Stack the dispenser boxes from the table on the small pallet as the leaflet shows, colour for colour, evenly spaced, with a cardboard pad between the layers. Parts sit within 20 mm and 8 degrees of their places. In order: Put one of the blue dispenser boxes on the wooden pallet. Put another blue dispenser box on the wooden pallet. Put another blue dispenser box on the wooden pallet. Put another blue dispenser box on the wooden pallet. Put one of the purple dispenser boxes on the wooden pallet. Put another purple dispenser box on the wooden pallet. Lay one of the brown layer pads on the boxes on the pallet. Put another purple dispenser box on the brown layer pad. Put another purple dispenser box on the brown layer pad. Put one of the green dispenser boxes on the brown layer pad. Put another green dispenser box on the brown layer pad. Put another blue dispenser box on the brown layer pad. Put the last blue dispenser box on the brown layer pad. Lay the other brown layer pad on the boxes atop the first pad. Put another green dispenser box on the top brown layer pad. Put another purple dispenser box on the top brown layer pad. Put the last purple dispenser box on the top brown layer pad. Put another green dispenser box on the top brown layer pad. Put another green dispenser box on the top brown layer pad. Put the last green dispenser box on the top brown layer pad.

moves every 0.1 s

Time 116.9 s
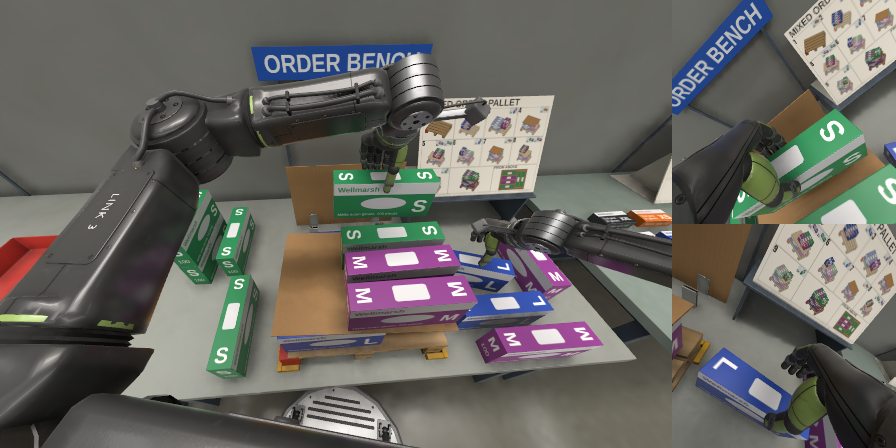C547 R599626342500600500522500597068t515505624i521589625m504588625r488589622l472591609e629549256 L529575351500600499504499400046t515484624i521423625m504423626r488423621l473425609e453537319

L507542497501497499500e511521503
L502532498501499500500e507516502
L500520498e504510501
L500509498e502504500
hold
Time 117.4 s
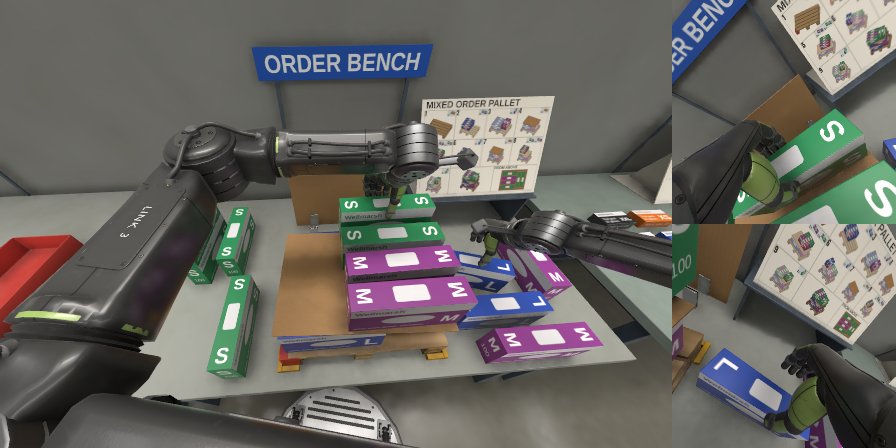C547 R599627342500600500522500597068t515505624i521589625m504588625r488589622l472591609e629549256 L532591350500600500507500400046t515484624i521423625m504423626r488423621l473425609e455545320

hold
L498497499
R499500499 L498499499
R498506498500501500500 L499504496
R498514498500503500500 L500509493499501499500
